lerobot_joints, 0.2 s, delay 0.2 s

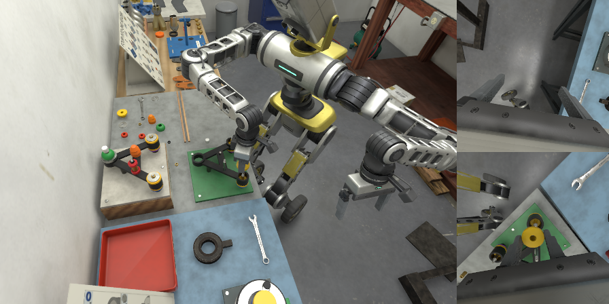R joints 93 0 -92 87 -86 88 -34, 385 82 137, -1 0 -100, 86 51 -1, 43. L joints 136 98 -116 129 -98 109 -92, 303 434 208, 13 22 -97, 87 -50 0, 110. Torso joints 324. Base. Camera 793 411 836, -45 -44 -78, -73 68 3
{"right_j1.pos": 93.4, "right_j2.pos": 0.4, "right_j3.pos": -92.2, "right_j4.pos": 86.8, "right_j5.pos": -86.1, "right_j6.pos": 88.0, "right_j7.pos": -34.4, "right_grip.pos": 40, "left_j1.pos": 136.4, "left_j2.pos": 98.5, "left_j3.pos": -116.4, "left_j4.pos": 128.8, "left_j5.pos": -98.1, "left_j6.pos": 109.4, "left_j7.pos": -92.1, "left_grip.pos": 100, "t1.pos": 324.1, "forward.pos": 0.0, "left.pos": 0.0, "turn_left.pos": 0.0}

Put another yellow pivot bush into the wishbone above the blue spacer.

{"right_j1.pos": 92.9, "right_j2.pos": -1.2, "right_j3.pos": -92.7, "right_j4.pos": 84.6, "right_j5.pos": -86.8, "right_j6.pos": 87.3, "right_j7.pos": -33.8, "right_grip.pos": 30, "left_j1.pos": 136.4, "left_j2.pos": 98.5, "left_j3.pos": -116.4, "left_j4.pos": 128.7, "left_j5.pos": -98.0, "left_j6.pos": 109.3, "left_j7.pos": -92.2, "left_grip.pos": 100, "t1.pos": 324.1, "forward.pos": -0.2, "left.pos": 0.0, "turn_left.pos": 0.0}
